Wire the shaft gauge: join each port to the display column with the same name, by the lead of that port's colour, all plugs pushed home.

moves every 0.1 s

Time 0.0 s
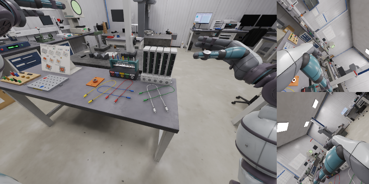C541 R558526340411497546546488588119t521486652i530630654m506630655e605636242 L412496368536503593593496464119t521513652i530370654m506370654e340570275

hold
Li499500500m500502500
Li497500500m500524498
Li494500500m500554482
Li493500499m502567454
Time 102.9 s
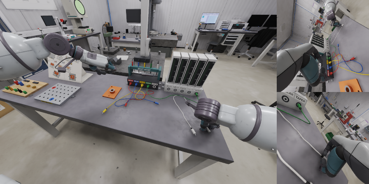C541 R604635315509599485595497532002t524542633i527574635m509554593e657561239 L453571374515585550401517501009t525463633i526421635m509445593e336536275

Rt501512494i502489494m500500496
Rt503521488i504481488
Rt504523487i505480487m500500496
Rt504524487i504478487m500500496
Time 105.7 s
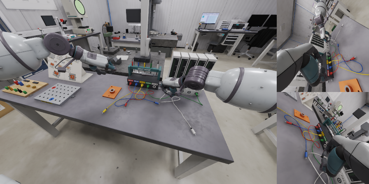C541 R549609369509598520442489580000t523545632i527571635m509556578e646544264 L453571374515585550401517501009t525463633i526421635m509445593e336536275

R471508533502474502500
R475510530501478502500
R479511528501481502500
R482514526501482502500
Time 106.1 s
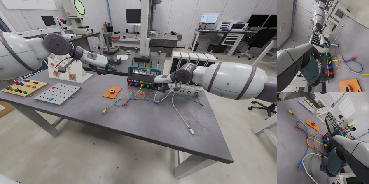C541 R538612381501597523420487558000t523545632i527571635m509556578e636545276 L453571374515585550401517501009t525463633i526421635m509445593e336536275

R485518526501482502500t507524487
R488524528501482501500
R492531530501484501500
R496529526501488501500
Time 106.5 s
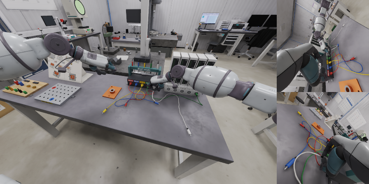C541 R531623394492597523407485532000t523545632i527571635m509556578e625559286 L453571374515585550401517501009t525463633i526421635m509445593e336536275

R501520518500494500500
R502509511501498499500e490504507
hold
Rt507522488i505477484
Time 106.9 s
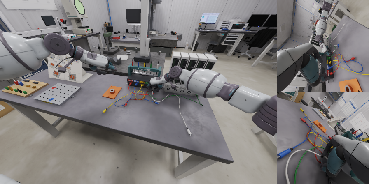C541 R531628400490597523405484526000t523545632i527571635m509556578e619564289 L453571374515585550401517501009t525463633i526421635m509445593e336536275

R501500499500500500500t506519491i504480487m500500499
Rt505515494i503483490m500501497
Rt505511496i503487492m500501498
Rt504510496i502488493m501500500
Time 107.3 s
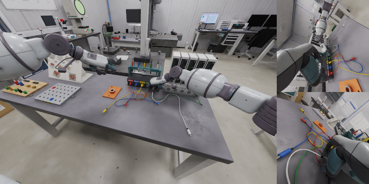C541 R532628400490597523405484526000t524545633i529571635m509557576e619564289 L453571374515585550401517501009t525463633i526421635m509445593e336536275

R500500500i501487492m500499502
hold
hold
hold
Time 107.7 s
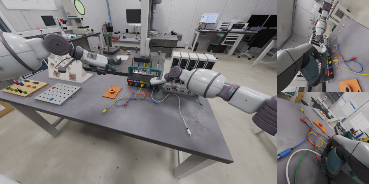C541 R532628400490597523405484526000t525544633i527571635m509556578e619564289 L453571374515585550401517501009t525463633i526421635m509445593e336536275

R503501504
R505501507
R504501507
R502500505
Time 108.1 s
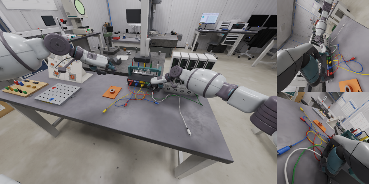C541 R533629402490597522405484526000t525544633i527571635m509556578e618565290 L453571374515585550401517501009t525463633i526421635m509445593e336536275

hold
hold
hold
R499501500500497499500
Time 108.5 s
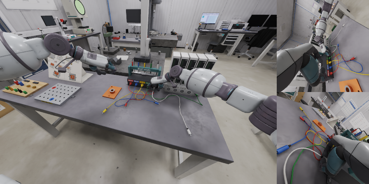C541 R533629403490597523405485526000t525544633i527571635m509556578e618565290 L453571374515585550401517501009t525463633i526421635m509445593e336536275

R498501501501493499500
R498501502
R500501503
R501499503
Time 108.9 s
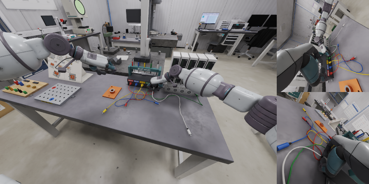C541 R533629403490597523403485520000t525544633i527571635m509556578e616567291 L453571374515585550401517501009t525463633i526421635m509445593e336536275

R502499503
R503499504500500499500t503513494m500500501
R503499504t502516493i503484491
R503498505500500500500t503518491i504482488
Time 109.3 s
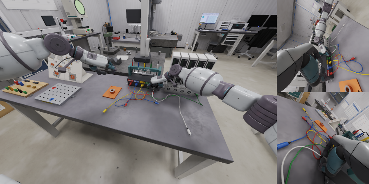C541 R534629404490597523403486520000t527544633i528571635m509556578e615566292 L453571374515585550401517501009t525463633i526421635m509445593e336536275

Rt502520489i503480486
R501499503t502523487i502478484
Rt503525486i504476483
hold
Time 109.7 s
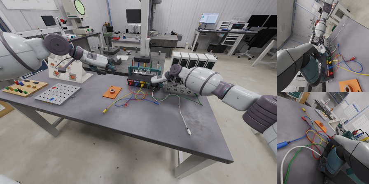C541 R534628405490597523403485520000t527544633i528570635m509556579e615567292 L453571374515585550401517501009t525463633i526421635m509445593e337536275

hold
R503497503503499499500
R503496503505497499500
R504495505505498499500
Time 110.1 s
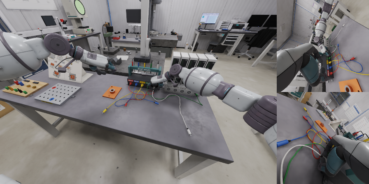C541 R534628405490596526402486516000t528544634i528570635m509556579e615567292 L453571374515585550401517501009t525463633i526421635m509445593e337536275

R505495507503499499500
R506496508502499499500e499495502
R506497508501500500500
R506498508
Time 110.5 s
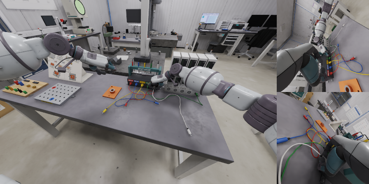C541 R534627407491596528402486515000t529544634i528571635m509556579e615566292 L453570374516585550402517501009t525463633i526421635m509445593e337536275

R507498509
Rt499526484i505476484
hold
hold
R503499504t499514493i503487493 L500504500499494500500
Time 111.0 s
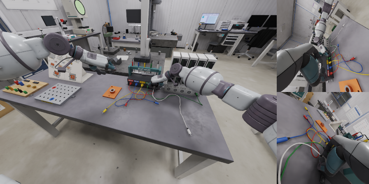C541 R535627407491595528402486514000t530545634i527571636m509556579e614566293 L453571374515585550402517500009t525463633i526421635m509445593e337536275

R501499500t500499500i500499500 L500508498498488501500
R501499498i499500500 L499509495498484500500
Ri499501500 L499510493498481500500
Rt500499499i499501499 L498510493498480499500
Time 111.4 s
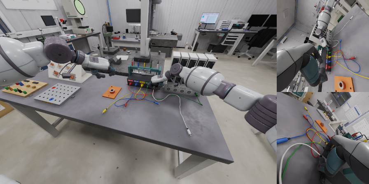C541 R534627406491595529402486515001t530543634i528572636m509556579e615566291 L452575371502587549405517475009t525463633i526421635m509445593e335537273

R501499500i500501499 L498509493498479498500
R503494502t500495500i499505499m500500501 L497510493498478497500
R505485502501500500500t497493500i499508500m500499506 L497510493499478497500
R505469491502501499500t496495500i499506500m500496508e517480491 L497511492500477497500
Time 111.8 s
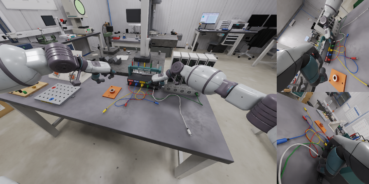C541 R536622406491595530402486515009t528538634i526579635m509555582e616565291 L450580368491589545419519445009t525463633i526421635m509445593e335538272

R505456478504503499500t496498500m500499508e531469482 L497511491500475496500
R510452465509504497500t497500500m500500508 L497511490501473495500
R519456458513505495500m500501506 L497513489501471495500
R528461457516506494500 L497514489501468495500e514493529
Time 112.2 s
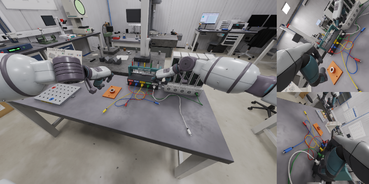C541 R542602392500589545403490520010t525537634i526580635m509554592e633550279 L448585364481590539450525417009t525463633i526421635m509445593e337538276

R534469457518507494500 L496516490500467496500e521489537
R538475458518507493500m500500501 L496516491499467497500
R541478458517507493500 L496518490497466497500
R543480459514507494500 L495519490495466497500
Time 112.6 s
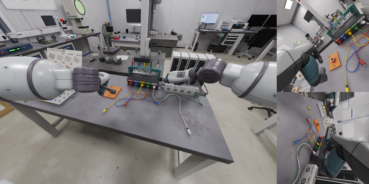C541 R560591374515574566405493529010t525537634i526580635m509554593e652542254 L445593359472593525497525403009t525463633i526421635m509445593e346535292

R545482461512507495500e528501439 L494520490494467497500
R546483462508506497500 L494522491494467496500e530499535
R546483462503506499500 L494525491493467495500e525503529
R547482463498505502500 L493529491493467494500e519508522
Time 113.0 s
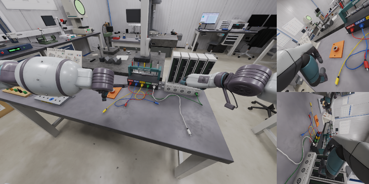C541 R580583357523567571407493537010t525537634i526580635m509554593e663542227 L443603354474597502545514412009t525463633i526421635m509445593e357535305

R548482464494505504500 L492535490494468493500e516515516
R549482464491504507500 L492544490496470493500e511519511
R549482464489504510500 L493549491498473494500e510514510
R549481465488504511500 L496539494499482496500e509506508
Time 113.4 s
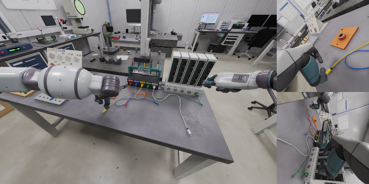C541 R601575340519577560411487544010t525537634i526580635m509554593e667538201 L440622349486598489579504438009t525463633i526421635m509445593e362542310

R547481466488504511500 L499523497500492499500e506501506
R540487472491503509500 L500510499500497500500
R530494479495502506500 L500503500
R516498489
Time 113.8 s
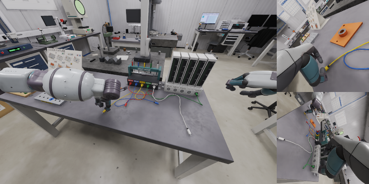C541 R616571328512585552415482549010t525537634i526580635m509554593e666539185 L440626349488599489581504442009t525463633i526421635m509445593e363542312

R505500497499501500500
hold
R499500502499500500500
hold
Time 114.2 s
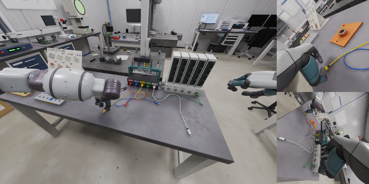C541 R616571328512585551415483550010t525537634i526580635m509554593e666539183 L440626349487599489581504442009t525463633i526421635m509445593e363542312

hold
hold
hold
L499500500
hold
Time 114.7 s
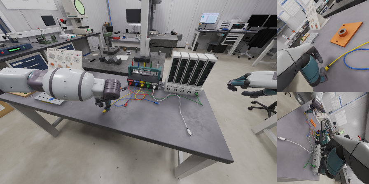C541 R616571328512585551415483550010t525537634i526580635m509554593e666539184 L440626349487599489581504442009t525463633i526421635m509445593e363542312

hold
hold
L501505502500502500500
L501511504500503500500
L501515503
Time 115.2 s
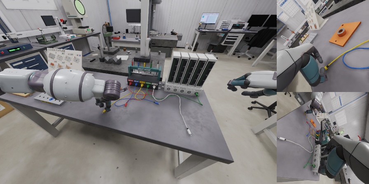C541 R616571328512585551415483550010t525537634i526580635m509554593e666539184 L440628350487599489580504440009t525463633i526421635m509445593e363543312

L501516501500501500500
L500514500
L500510500
L500505500
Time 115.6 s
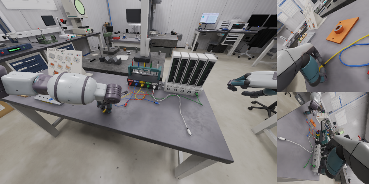C541 R616571328512585551415483550010t525537634i526580635m509554593e666539184 L440634350487599489580504439009t525463633i526421635m509445593e364546313

hold
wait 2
Lt500497500i500503500
Lt499496500i500505500
hold
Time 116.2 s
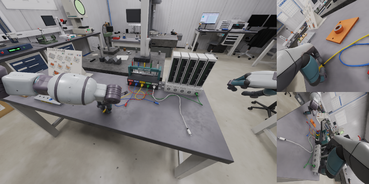C541 R616571328512585551415483550010t525537634i526580635m509554593e666539184 L440634350487599489579504439006t524461633i526423635m509445593e364546313

Lt500497500i501504500
Li500504501
Lt500498500i500504501
Lt500498499i500503499m500500499
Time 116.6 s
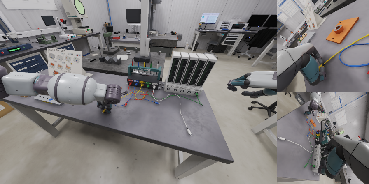C541 R616571328512585551415483550010t525537634i526580635m509554593e666539184 L440634350487599489580504439002t524458633i527427635m509445593e364546313

Lt501488494i502511494m500500497
Lt503479488i504519488m500501496
Lt504476486i505521486m500500496
L501497500t504478489i504520489m500500496
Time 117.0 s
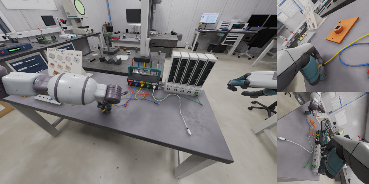C541 R616571328512585551415483550010t525537634i526580635m509554593e666539184 L440634350487599489579504439000t523456631i527429634m509446589e364546313

L501489500500501500500t503483492i503516491m500500496
L505477501500504500500t503487495i502513494m500500496e498488499
L511464501500508500500t503490496i502511495m500500496e502481501
L520454502500513501500i502511494m500500496
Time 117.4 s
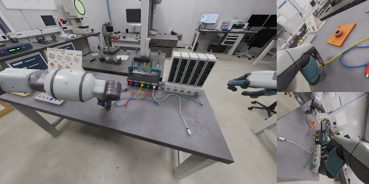C541 R616571328512585551415483550010t525537634i526580635m509554593e666539184 L443625350487599490575504435000t522456632i527429635m509446584e364541312

L530450503500519501500
L541453504500524501500t504488495i502512493m500500496
L549459506500528501500t504486493i502514491m500499497e520476515
L555469506501531501500t504483492i503517490e525477517
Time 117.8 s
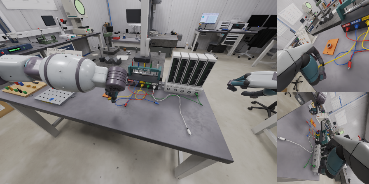C541 R616571328512585551415483550010t525537634i526580635m509554593e666539184 L459605352482598496548505413000t523456632i527429635m509445580e370532317

L559478507501532500500t505481490i504519488m500499499e526485517
Re500500499 L562487507501532500500t505478488i505521486e527490518
L563494507501532499500t505476486i505523484e526492516
L564497508501532499500e525493515
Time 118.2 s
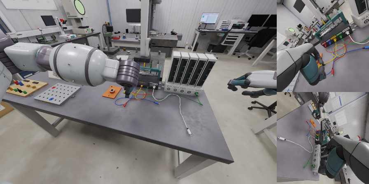C541 R616570328512585551415483550010t525537634i526580635m509554593e666538184 L482598355481598506508507401000t523455632i527429635m509444579e383526325

Re500502500 L564503508501532499500e526500515
L564505508501531498500t506477487e526502514
L564508507501530498500e526506514
L564505508501530497500e526504512
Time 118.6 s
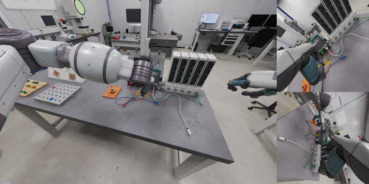C541 R616571328512585551415483550010t525537634i526580635m509554593e666539184 L510598359485598515462508408000t523455632i528429635m509444579e396525332

L563508508501529497500e528506512
R500499500 L563507509501528497500e531506512
L562512508500528498500e533508512
L563509510500528497500e536507511
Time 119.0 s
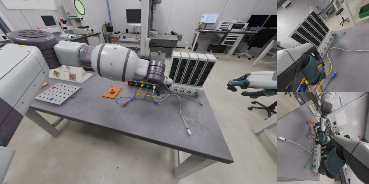C541 R616571328513585551415483550010t525537634i526580635m509554593e666539184 L542602363495598521423510436000t523455632i528429635m509444579e411527338

L563511510500527497500e537505510
L562513510500526497500e541504509
L561512511500526497500e547504508
L555516510500524498500e545505506
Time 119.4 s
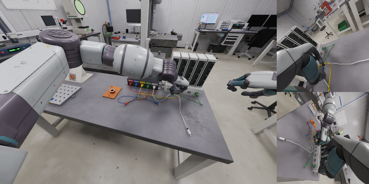C541 R616571328513585551415483550010t525537634i526580635m509554593e666539184 L569607367505598521405512472000t522455632i528429635m509444579e431528342

L548514511500521497500e542507504
L541513511500518497500
L534516510499516498500
L530517510499515498500
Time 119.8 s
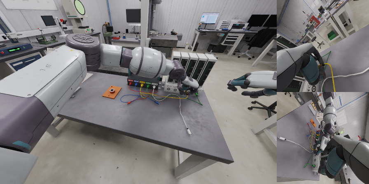C541 R616571328512585551415483550010t525537634i526580635m509554593e666539184 L588612371513597519401514500000t522455632i528429635m509444579e447533343

L529520511500515498500
L527525514500514499500
L524529518500513499500
L517526518501511499500t508477488
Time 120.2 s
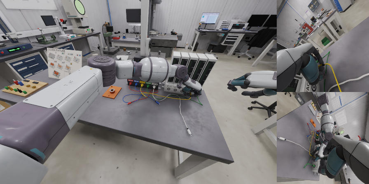C541 R616571328513585551415483550010t525537634i526580635m509554593e666539184 L600622377518597514403515520000t522455632i528429635m509444579e461554342

L509519514501506499500
L504508509501502499500
L501503504
Lt506479489i504522485e501496500
